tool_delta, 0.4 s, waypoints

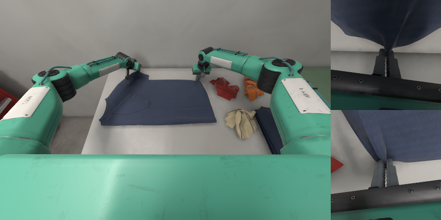R 235 631 653, 0 99 11, -100 0 -1, 5. L -204 616 741, 21 80 57, -94 1 33, 4. Base. Head 0 58. Camera 1452, 0 85 53, 100 0 0

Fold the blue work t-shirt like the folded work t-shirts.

R507499483500493500501 L495491457500499500502 B500500500
